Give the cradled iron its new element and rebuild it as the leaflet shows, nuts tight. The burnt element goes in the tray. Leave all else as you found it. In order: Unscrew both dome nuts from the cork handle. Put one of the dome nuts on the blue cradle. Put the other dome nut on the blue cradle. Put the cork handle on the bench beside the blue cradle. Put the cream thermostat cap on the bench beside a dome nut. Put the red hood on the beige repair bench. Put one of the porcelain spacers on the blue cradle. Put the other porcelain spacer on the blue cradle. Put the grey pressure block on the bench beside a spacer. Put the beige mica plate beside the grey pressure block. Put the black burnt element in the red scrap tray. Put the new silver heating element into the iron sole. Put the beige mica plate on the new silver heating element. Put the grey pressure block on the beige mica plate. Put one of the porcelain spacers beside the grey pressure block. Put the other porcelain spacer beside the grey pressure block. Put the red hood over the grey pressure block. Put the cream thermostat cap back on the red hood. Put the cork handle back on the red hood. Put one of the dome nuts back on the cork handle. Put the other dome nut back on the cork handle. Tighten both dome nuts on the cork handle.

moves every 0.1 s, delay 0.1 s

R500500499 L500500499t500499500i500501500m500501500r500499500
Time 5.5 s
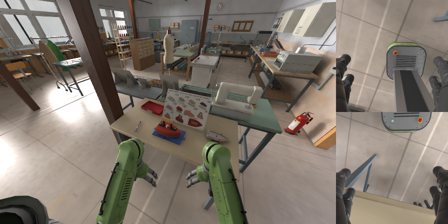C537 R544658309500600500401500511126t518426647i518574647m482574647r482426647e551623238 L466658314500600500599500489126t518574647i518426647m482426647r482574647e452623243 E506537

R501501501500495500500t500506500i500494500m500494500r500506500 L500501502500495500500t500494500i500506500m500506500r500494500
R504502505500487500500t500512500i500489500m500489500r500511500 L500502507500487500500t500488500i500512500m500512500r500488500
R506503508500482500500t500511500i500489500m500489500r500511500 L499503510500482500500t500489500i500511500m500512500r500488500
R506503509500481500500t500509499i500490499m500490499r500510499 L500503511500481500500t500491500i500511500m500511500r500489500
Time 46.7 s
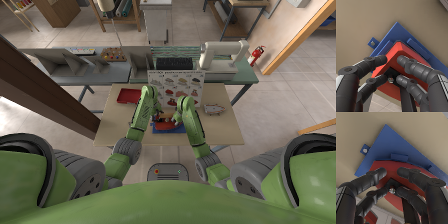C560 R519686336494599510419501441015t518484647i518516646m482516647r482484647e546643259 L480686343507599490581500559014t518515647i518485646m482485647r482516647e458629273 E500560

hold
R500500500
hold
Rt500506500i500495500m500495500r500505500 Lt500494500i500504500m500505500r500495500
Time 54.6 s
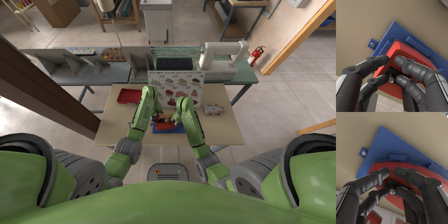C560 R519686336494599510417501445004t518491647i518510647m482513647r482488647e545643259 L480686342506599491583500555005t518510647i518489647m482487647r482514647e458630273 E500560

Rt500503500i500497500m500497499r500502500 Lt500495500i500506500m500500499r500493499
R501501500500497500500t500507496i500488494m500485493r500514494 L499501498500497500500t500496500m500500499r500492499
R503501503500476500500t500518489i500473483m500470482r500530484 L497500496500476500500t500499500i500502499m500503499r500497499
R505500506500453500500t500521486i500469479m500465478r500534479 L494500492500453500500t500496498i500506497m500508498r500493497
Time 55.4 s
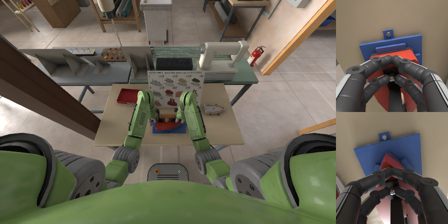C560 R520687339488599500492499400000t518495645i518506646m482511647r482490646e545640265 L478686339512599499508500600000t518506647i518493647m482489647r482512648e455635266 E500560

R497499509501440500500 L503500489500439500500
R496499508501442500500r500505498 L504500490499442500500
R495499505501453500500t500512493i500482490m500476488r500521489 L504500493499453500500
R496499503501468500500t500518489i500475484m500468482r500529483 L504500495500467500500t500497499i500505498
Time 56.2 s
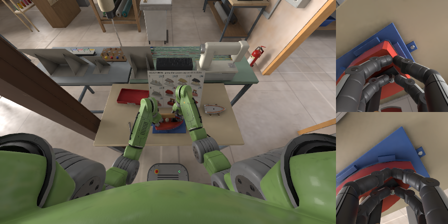C560 R519686343494599491584500446000t518492644i518506644m482511647r482489646e542633275 L480686335506599510416500554002t518510646i518492646m482488647r482512647e454641256 E500560

R503498497500526500500i500511503m500505500r500494500 L497498502500526500500i500494500m500496500
R505499493500548500500t500497501r500497500 L495499505500548500500i500498500m500498500
R505500490500558500500i500501500m500501500 L495499507500558500500
R504500489500560500500t500501500i500499500 L496499508500560500500
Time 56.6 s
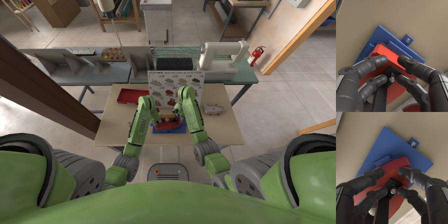C560 R520686342490599495550500413020t518482646i518518647m482516647r482484647e543635272 L479686336510599505450500587015t518515646i518485647m482484647r482515647e454640258 E500560

R502500489500560500500 L498499509500560500500
R499500489500560500500t500501500 L501499510501560500500
R497500489499560500500t500501500 L503499509501560500500
R495500491499558500500t500501500 L505499507500558500500
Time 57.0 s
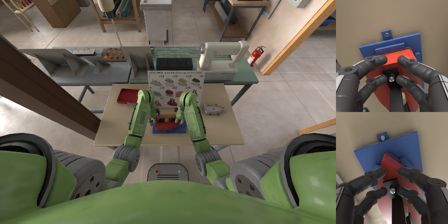C560 R520686338490599505464501407018t518483646i518517647m482516647r482484647e545641263 L478686340511599496536500593015t518516646i518485647m482484647r482515647e456635267 E500560

R495501493500546500500t500501500i500499500 L505500505500546500500
R496501495500532500500e500504496 L504500503501532500500e504488509
R498501497500517500500 L502500501501517500500
hold
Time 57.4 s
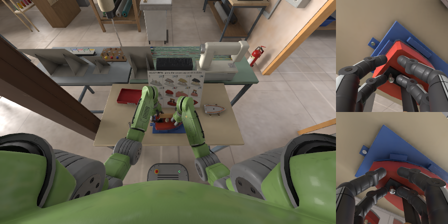C560 R518687336494599509418500443016t518484646i518516647m482516647r482484647e545644259 L480687342506599490583500556015t518516646i518485647m482484647r482516647e458630273 E500560

hold
R500499500m500499500
Rt500502500i500497500m500497500r500503500 Lt500497500i500503500m500503500r500497500
Rt500504500i500494500m500495500r500505500 Lt500495500i500505500m500505500r500494500
Rt500504500m500494500r500505500 Li500505500m500505500
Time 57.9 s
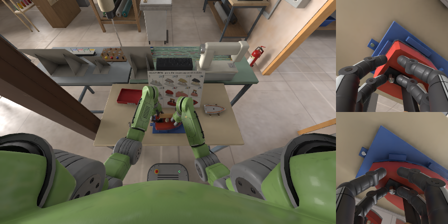C560 R519687336494599510417500445015t518484646i518515647m482516647r482484647e545644259 L480687342506599491583500555014t518515646i518485647m482485647r482516647e458629273 E500560

Rt500504501i500494500m500493500r500505500 Lt500495500i500505500m500506500r500493499
Rt500504500i500494499m500493499r500501499 Lt500495500i500505500m500501499r500493499
Rt500505500i500494500m500492499r500500499 Lt500495500i500505500m500500499r500493499
R501500500500496500500t500506500m500495499 L500500498500496500500t500497500i500503500m500503499r500497499
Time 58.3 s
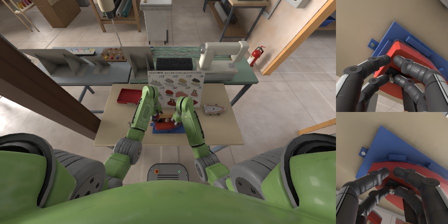C560 R519686336494599510417500445002t518490647i518508647m482512648r482487647e545644259 L480687343506599491583500555001t518508647i518491647m482488647r482512647e458629274 E500560

R503500503500476500500t500501499i500499499m500496498r500503499 L497500495500476500500t500493496i500511494m500516494r500486493
R506500506500453500500t500508495i500487493m500484492r500515494 L494500492500453500500t500483489i500527483m500531484r500471483
R506500508500442500500t500502498i500495497m500492497r500507498 L494500490500442500500t500479487i500531479m500535479r500466479
R505499509500440500500t500505498i500491496m500488495r500510496 L496500489500440500500t500486492i500521487m500525486r500474486
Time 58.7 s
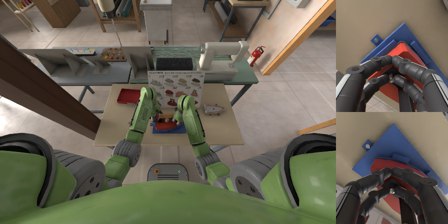C560 R519687337491599507441500419000t518493646i518505646m482511647r482488646e546643261 L479687341509599493559500581000t518505645i518495646m482490647r482510647e457632270 E500560

R503499509500440500500t500502499i500497498m500493497r500504498 L499500489500440500500t500494496i500511494m500515493r500484492
R501499509501440500500t500502499r500504499 L501499489500440500500t500502500i500500499m500505499r500494498
R499499509501440500500 L503499490499440500500t500502500m500505498
R497499509501442500500i500496499 L505500491499442500500
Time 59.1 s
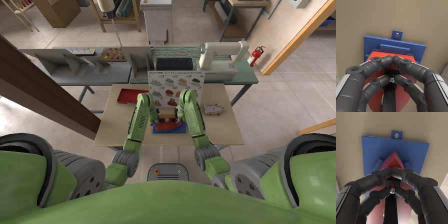C560 R520687341489599497525500403000t518493646i518505646m482512647r482489646e545639269 L478687337511599503475500597000t518506645i518494645m482490647r482511647e455637261 E500560

R496499507501453500500m500492497 L505500493500453500500
R496499504501467500500i500496499r500504498 L504500495500467500500t500494497i500508496m500514494r500485493
R498499502500483500500t500499500i500500499m500495498r500502499 L502500497500483500500t500498498i500504498m500510496r500489495
R500499500500495500500t500495500i500506500m500500499r500498500 Lt500505501i500495501m500501499r500498498
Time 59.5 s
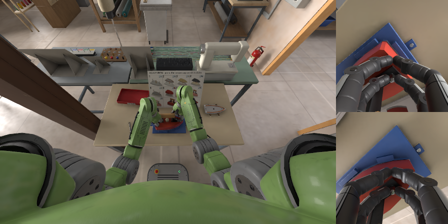C560 R519687343493599491581500442000t518492646i518505646m482512647r482489646e542634275 L480687335507599510419500558000t518507645i518494645m482490647r482511647e454640256 E500560

Rt500493500i500510500m500503499r500496500 L500499499t500510502i500489503m500495500r500504500
R500498498501505500500t500494501i500509501m500504499r500496500 L499498499499505500500m500495500r500504500
R503499496500526500500 L497498502500525500500i500493501m500495500r500504500
R505500493500548500500 L495499505500547500500m500498500r500502500
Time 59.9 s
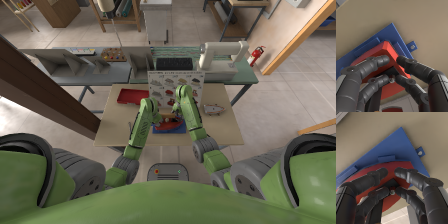C560 R519686344493599491583500444011t518486646i518513646m482514646r482486646e542634275 L480686334506599509418500557013t518515646i518486647m482486647r482514647e454640256 E500560

R505500490500558500500 L495499508500558500500
R504499489500560500500 L496499509500560500500
R502500489499560500500 L498500509500560500500t500499500
R499500489499561500500 L501499509500561500500i500501500
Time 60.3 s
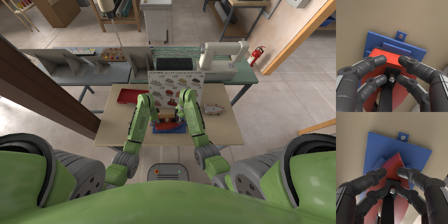C560 R520686341489599499519501402014t518485647i518515647m482516646r482485646e545639268 L478686338511599502480500598017t518517647i518483646m482484647r482516647e455637262 E500560

R497500490500560500500 L503499508501561500500
R495500490500558500500 L505499507501558499500
R495500492500546500500 L505500505500546500500
R496500496500532500500 L504500503500532500500
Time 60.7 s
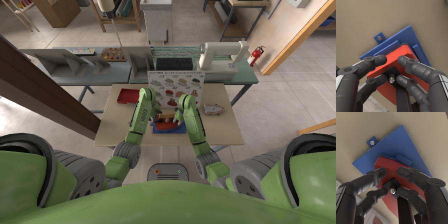C560 R519686337491599508436500423014t518485647i518515647m482516646r482484646e546643260 L479687341509599492563500577016t518516647i518484646m482484647r482516647e457632271 E500560

R498501498499516500500 L502500501501516500500
L500499500501505500500
R500499499500501500500m500499500
hold
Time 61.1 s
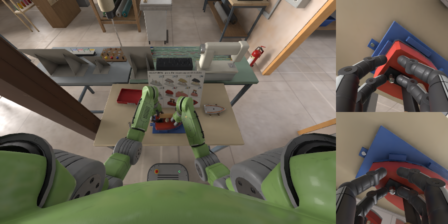C560 R518687336494599509417500445014t518485647i518515647m482516646r482484646e545644259 L480687342506599491583500555015t518516647i518484646m482484647r482516647e458630273 E500560

Lr500499500
Rt500504499i500497500m500498500r500502500 Lt500497500i500502500m500503500r500497500
Rt500506500i500495500m500495500r500505500 Lt500495500i500505500m500505500r500494500
Ri500495500 Lt500495500m500505500
Rt500505500i500495500m500495500r500505500 Lt500495500i500505500m500505500r500493499
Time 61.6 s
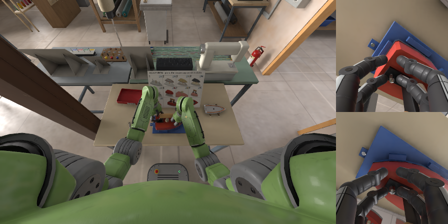C560 R519686336494599509417500445009t518488647i518513647m482515647r482486646e545644259 L480687342506599491583500555011t518513647i518486647m482486647r482515647e458630273 E500560

Rt500506500i500495500m500494500r500501500 Lt500495500i500505500m500501500r500493499
Ri500495500m500493500r500500499 Lt500495500i500505500r500498499
R500500500500496500500i500495500m500493499 L500500498500497500500t500496500i500505500
R503500503500475500500t500504498i500494497m500492497r500507498 L497500495500476500500t500497498i500505498m500508497r500492497
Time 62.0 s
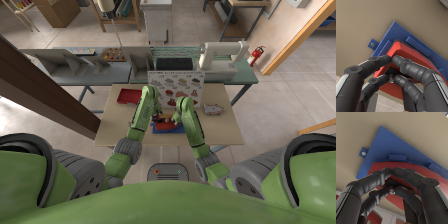C560 R519686336494599509417500445000t518494647i518508647m482512648r482488647e545644259 L480687342506599491583500556000t518507647i518492647m482488647r482512648e458630273 E500560

R505500506500453500500t500507496i500490494m500489494r500512496 L495500492500453500500t500488493i500519489m500522489r500477489
R505500508500442500500t500504498i500495497m500494497r500507498 L495500491500442500500t500493496i500511494m500515494r500484494
R504499509500440500500m500494497 L496499490500440500500t500499499i500502498m500506498r500493497
R502499509500440500500 L498499490500440500500i500502499
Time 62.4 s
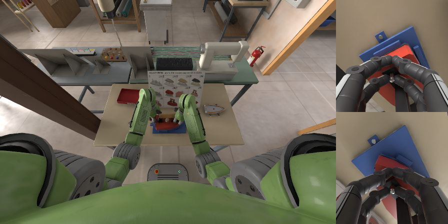C560 R520687338490599504460500408000t518495646i518507646m482511647r482489646e545642263 L479687340510599495540500592000t518505646i518494646m482490646r482511647e456634268 E500560

R500499509501440500500 L500500489500440500500t500499499i500502499m500506498
R498499509501440500500 L502500489500439500500r500492497
R496499508501442500500t500502498i500496498 L504500490499442500500
R496499506500453500500 L505500493499453500500
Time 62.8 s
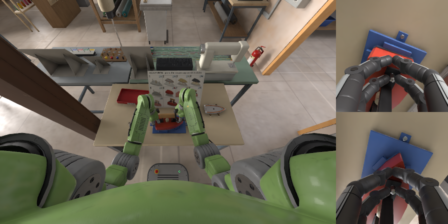C560 R520687342490599495546500411000t518495647i518507646m482512647r482489646e544637271 L479687336510599506454500589000t518506646i518493646m482489647r482512647e454639259 E500560

R496499503500468500500 L504500495500467500500
R498499501501483500500t500499499i500499499m500495498r500503499 L502499497500483500500t500501500i500500499m500504498r500495498
Rt500494500i500505500m500500499r500498500 Lt500505501i500495500m500499499r500500499
Rt500490500i500509500m500503499r500495500 Lt500508501i500492501m500496500r500503500
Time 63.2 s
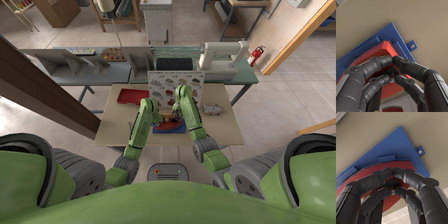C560 R518687343494599490584500445000t518494646i518507646m482512647r482489646e542634275 L480687335506599510416500555000t518507646i518493646m482489647r482512647e454641256 E500560

R501498499500505500500t500492501i500508501m500503499 L499499499500505500500t500507501m500496500r500504500
R503499496500526500500m500503500 L497499502500525500500i500495501
R505500493500548500500 L495499505500547500500
R505500490500558500500m500501500 L495499508500558500500
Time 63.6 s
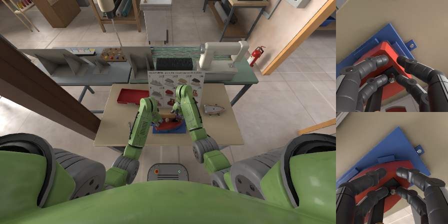C560 R519686343493599492575500433014t518484646i518515646m482515646r482485646e543635274 L479687335508599508425500567013t518515647i518486646m482485647r482515647e454640257 E500560

R504499489500559500500 L497499508500560500500
R502500489500560500500 L499499509500561500500
R500500489500561500500 L500499509500560500500
R497500489500561500500 L503499509501560500500
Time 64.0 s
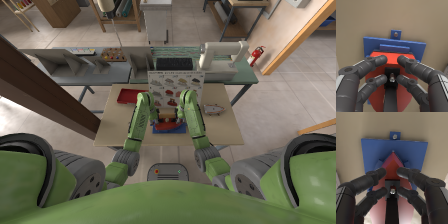C560 R521686340489599501497501400015t518484647i518515647m482516646r482485646e545640266 L478687338511599499503501600014t518515647i518485647m482484647r482516647e455636264 E500560

R495500491499557500500 L505499508501558500500
R495500493499546500500 L505499505501547500500
R496500495500532500500 L503500503500532500500
R498500497500517500500 L502500500500516500500
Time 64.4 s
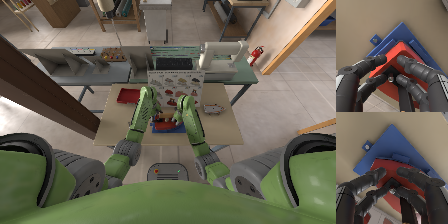C560 R519686336493599508426500433015t518484647i518515647m482516646r482484646e545643260 L480686342507599491575500567014t518515647i518485647m482484647r482516647e457631272 E500560

R499500499
Rm500499500
L500500499
Rt500503500i500497500m500498500r500502500 Lt500496500i500503500m500503500r500496500
Rt500505500i500495500m500495500r500504500 Lt500494500i500505500m500506500r500494500
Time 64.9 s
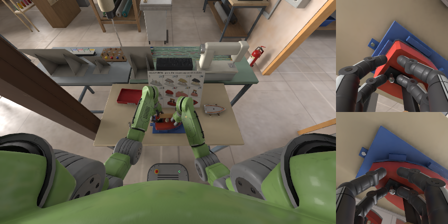C560 R519687336494599509416500445015t518484647i518515647m482516646r482484646e545644259 L480687342506599490583500555014t518515647i518485647m482484647r482516647e458630274 E500560

Rt500505500i500495500r500504500 Lt500494500i500505500
Rt500505500i500495500m500495500r500505500 L500500498500501500500t500494500i500505500m500506500r500493499
Rt500505500i500495500m500494500r500500501 Lt500494500i500505500m500501499r500492499
Rt500505500i500495500m500493499r500499500 Li500505500r500497499
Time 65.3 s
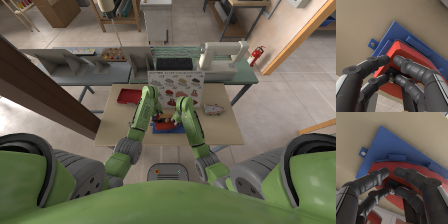C560 R518686336494599509417500445005t518490647i518510647m482514647r482487647e545644259 L480687342506599490583500555003t518508647i518490647m482488648r482513648e458630274 E500560

Rt500505500i500495500m500492499r500500499 Lt500499499i500502499m500505498r500495498
Rt500503500m500492499 Lt500491495i500513493m500517493r500484492
R501499501500496500500t500504498i500493497m500492497r500508498e499501502 L500500498500496500500t500497498i500505497m500509497r500492497e499496498
R503499503500476500500i500494497m500493497r500507498 L497500495500475500500t500494497i500509496m500513495r500487495
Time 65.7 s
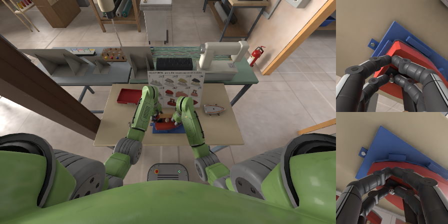C560 R518686336494599509417500445000t518494647i518507648m482511648r482486647e545644259 L480687342506599490583500555000t518505646i518493646m482489647r482511647e458630274 E500560

R506500506500453500500r500507498 L495499493501453500500t500497499i500503499m500507498r500493498
R506500508500442500500 L495499491501442500500
R504499508501440500500m500493497 L496500490500440500500t500498499
R503499509501440500500 L499500489499440500500
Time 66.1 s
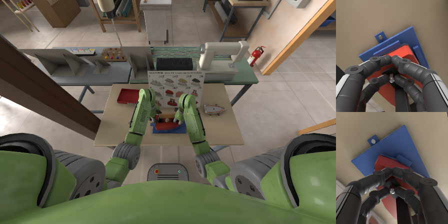C560 R520687338490599504460500408000t518494647i518507647m482511648r482489646e545643263 L479687340511599496540500592000t518505646i518492646m482489647r482512647e456633268 E500560

R500499510500440500500 L501500489499440500500r500492497
R498499510500439500500 L503500490500439500500
R497499509501442500500t500503498 L505500491500442500500
R496499506501453500500 L505500493500453500500
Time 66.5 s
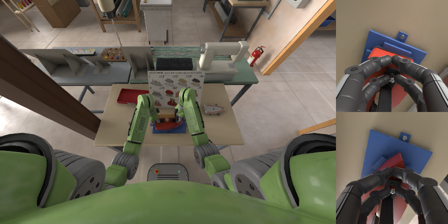C560 R520687342490599494546499411000t518494647i518507647m482512648r482490646e544638272 L479687336510599506454500589000t518505646i518492646m482489647r482512647e454638259 E500560

R496499504501467500500t500502499i500496498 L504500495499467500500
R498499501500483500500t500499499i500499498m500495497r500502499 L502499497499483500500t500501499i500500499m500504498r500495498
Rt500494500i500506500m500500499r500498500 Lt500507500i500495500m500499499r500500499
R500498500t500491500i500510500m500503499r500496500 L500499499500500500500t500510500i500492500m500496499r500504499
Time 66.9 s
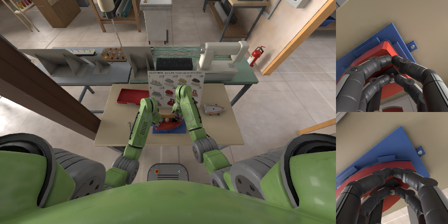C560 R518687344494599490584500446000t518493646i518506647m482512647r482489646e542634276 L480687335506599509416500554000t518506646i518492646m482489647r482512647e454640256 E500560

R501498499501505500500m500504499r500496500 L500499499500505500500m500496499
R503499496501526500500 L497499502500526500500m500496500r500504500
R505500492500548500500i500502500m500502500 L494499505500548500500m500498500r500502500
R505500490500558500500 L495499508500558500500
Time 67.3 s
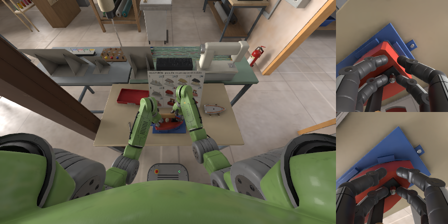C560 R519686343493599492575500434015t518484646i518515646m482515646r482485646e543635274 L480687335507599508426500567014t518515646i518485646m482485646r482515647e454640257 E500560

R504500489500560500500m500500501 L497499509500560500500
R502500489500560500500 L499499509501560500500r500499500
R500500489499561500500m500499500 L501499509501560500500
R497500490499560500500 L503499508500560500500
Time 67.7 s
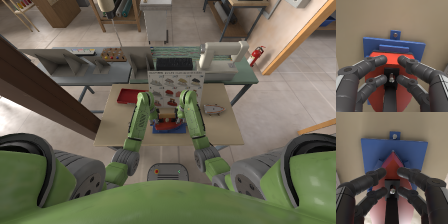C560 R520686339489599501497501400016t518484646i518516646m482516647r482485646e545641266 L478686339511599499503500600015t518516646i518484646m482484646r482516647e455636264 E500560

R495499491500558500500 L504499508500558500500
R495500493500546500500 L504500505500546500500
R496501495500532500500 L504500502501532500500
R498500497500517500500 L502499500501516500500
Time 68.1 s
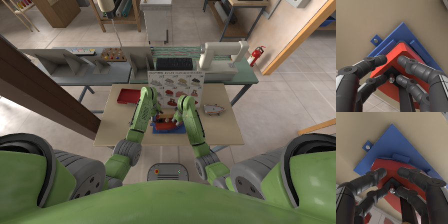C560 R519686336493599509426500433016t518484646i518516646m482515647r482485646e545644260 L479687342507599491575501567015t518516646i518484646m482484646r482515647e457630272 E500560

hold
L500500499500501499500
hold
L500500499500500500500
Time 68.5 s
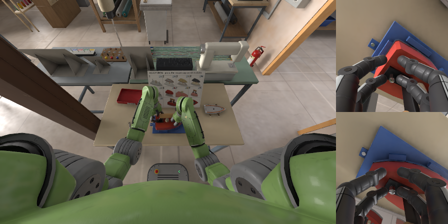C560 R519686336494599510416500445016t518484646i518516646m482516647r482485646e545644259 L480687342506599491583500555015t518516646i518484646m482484646r482515647e458630273 E500560

Rt500502500i500497500m500497500r500502500 Lt500498500i500502500m500502500r500497500
Rt500504500i500495500m500495500r500505500 Lt500496500i500504500m500504500r500495500
Rt500504500m500495500 Lt500496500i500504500m500504500r500495500
Rt500504500i500495500m500494499r500505500 Lt500496500i500504500m500504500r500494499
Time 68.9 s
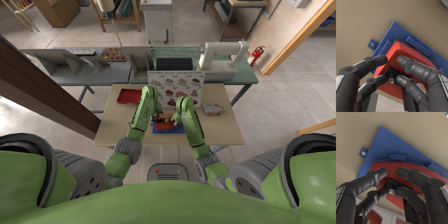C560 R518686336494599510416500445012t518486646i518514647m482515647r482486647e545644259 L480687342506599490583500555012t518514646i518486646m482486646r482515647e458630273 E500560

Rt500504500i500495500m500493499r500500499 Lt500496500i500504500m500505500r500493499
R500500500t500504500i500495500m500493499r500500499 Lt500496500i500504500m500499500r500498499
Rt500504500i500495500m500498499 Lt500496500i500504500m500499499
Rt500504500i500496500m500499499 Lt500496500i500505500m500499499r500499499
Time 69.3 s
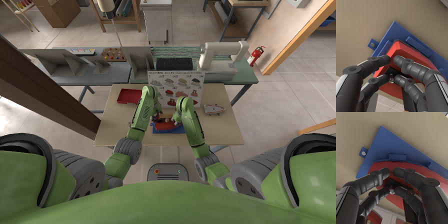C560 R518686336494599510417500445001t518491646i518508647m482511647r482487647e545644259 L480687342506599490583500555002t518509646i518491646m482488647r482512647e458630274 E500560

R501499501500496500500t500503498i500494497m500491497r500506498 L500499498500496500500t500501500i500501500m500502500r500497499
R503499503500475500500t500513493i500480489m500477489r500521491 L497499495500476500500t500493496i500512494m500514495r500485494
R505500506500453500500t500507496i500487493m500484493r500513495 L495499493500453500500t500482489i500527483m500530484r500470483
R505500508500443500500t500501500i500497499m500493498r500503499 L495499491500442500500t500472481i500538470m500541470r500457469
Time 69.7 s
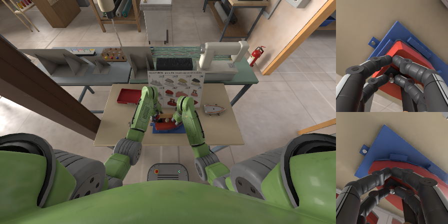C560 R519686336493599508426500433000t518494646i518505646m482510647r482489646e545644260 L480687342508599491574500567000t518507646i518494646m482488646r482512647e457631272 E500560

R504499508500441500500i500498499r500503499 L495499490500440500500t500477486i500532478m500535478r500463476
R502499509501440500500t500501499 L495499491500440501500t500484491i500523486m500523487r500473485
R499500510501439500500m500492497 L494501491500440502500t500492495i500514492m500506497r500485492
R495499510501439499500 L495501491500440501500t500498499i500504498m500496502r500495498
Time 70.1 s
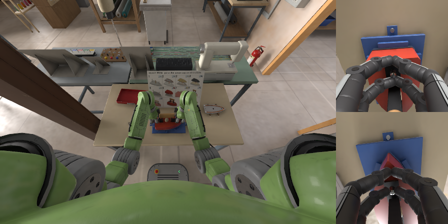C560 R520686340488599499503500400000t518493646i518506646m482511648r482489646e543640267 L479686338512599500497500600000t518505645i518495645m482500641r482506645e454637264 E500560

R493499508501442499500 L497501490500441500500t500505501i500496502m500490505r500503501
R493499505501454500500 L497502490499453500500t500502501i500498502m500493505r500501502
R494498502501467500500m500493497 L498504490499467500500t500508501i500490501m500487503r500511502
R496499500500483500500t500499499i500501499m500495497r500502499 L499503493499483501500t500509501i500489501m500487502r500512501
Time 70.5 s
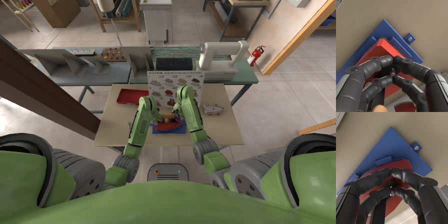C560 R519687343492599491575500434000t518492646i518506646m482511648r482489646e542635274 L480685335508599509425500566000t518509646i518493646m482493645r482508646e454640257 E500560

R498499500500495500500t500495500i500506500m500500498r500498500 Li500491500m500489501r500510500
Rt500493501i500509501m500504499r500496501 Lt500503500i500496500m500496500r500504500
R500498499500505500500t500494501i500508501r500496501 L500499501500505500500m500501500r500499500
R502499496500526500500m500503500 L497499503500525500500t500499500m500503500
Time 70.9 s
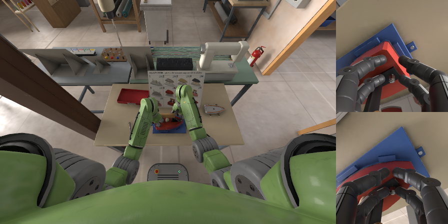C560 R519686344494599490584500446006t518488646i518510646m482513647r482487646e542634276 L480686335506599510416500554018t518517647i518483647m482480647r482520647e454641256 E500560

R505500492500548500500m500501500 L494499505500547500500i500501500m500503500r500497500
R506500490500558500500i500501500 L495499507500558500500
R504500489500560500500i500501500 L497499508500560500500
R502500489500560500500 L499499509500561500500t500499500i500501500m500501500
